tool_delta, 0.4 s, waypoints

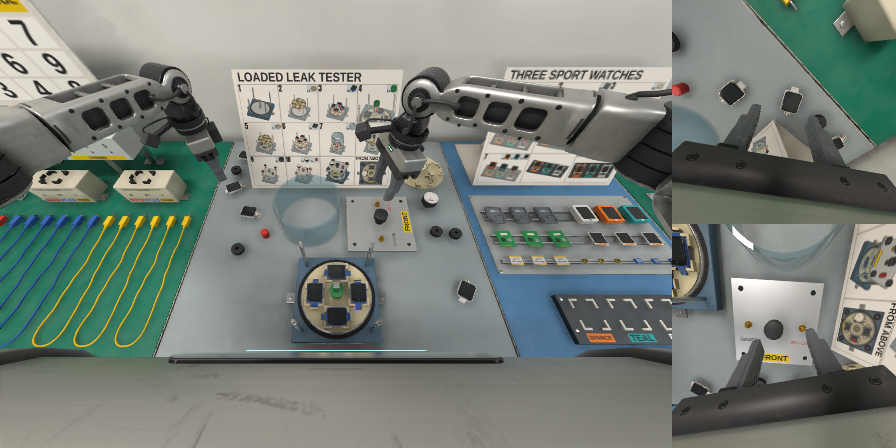R 111 397 355, -15 99 -5, -28 0 96, 54. L -312 422 437, 1 100 -1, -51 1 86, 58. Base. Head 0 58. Camera 528, 0 85 53, 100 0 0

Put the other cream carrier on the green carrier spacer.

R407560484479512595500 L490526547498500505500 B500500500
